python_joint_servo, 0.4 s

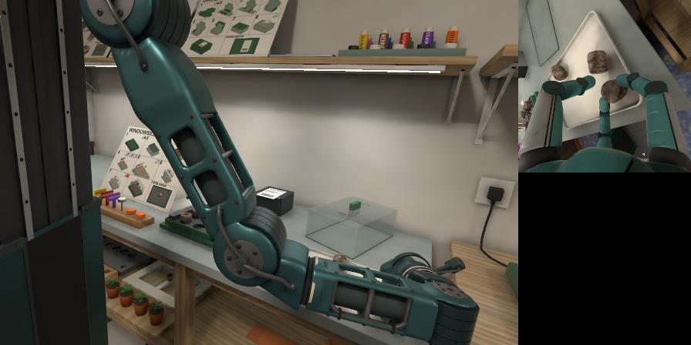R joints 6 24 62 82 -90 86, 525 164 46, 6 66 -74, -7 -74 -67, 37, tips 0 -25 152, 25 14 152, -23 13 152. Torso joints 727. Base. Camera 289 -395 421, -9 97 -24, 99 12 7
arm.servo_j([0.098, 0.415, 1.088, 1.429, -1.569, 1.507])
arm.gripper.move(0.037)
arm.move_thumb(0.000, -0.025, 0.152)
arm.move_index(0.025, 0.014, 0.152)
arm.move_middle(-0.023, 0.013, 0.152)
torso.move(0.727)
base.move(0.000, 0.000, 0.000)

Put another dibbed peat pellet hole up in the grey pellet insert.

arm.servo_j([0.085, 0.407, 1.143, 1.391, -1.560, 1.549])
arm.gripper.move(0.021)
arm.move_thumb(0.000, -0.023, 0.151)
arm.move_index(0.020, 0.012, 0.150)
arm.move_middle(-0.019, 0.011, 0.151)
